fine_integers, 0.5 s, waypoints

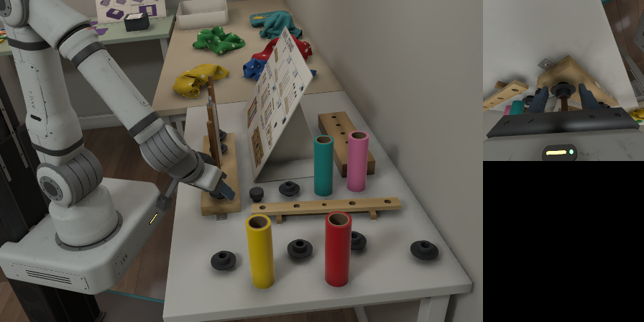R 390 73 45, 17 56 -81, -95 30 0, 60. Camera 734 -673 623, -30 80 -53, 95 29 -9
39040,7332,4533,-15376,20912,4949,6007

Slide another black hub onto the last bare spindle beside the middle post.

40866,-1622,7015,-12225,22527,3938,6607
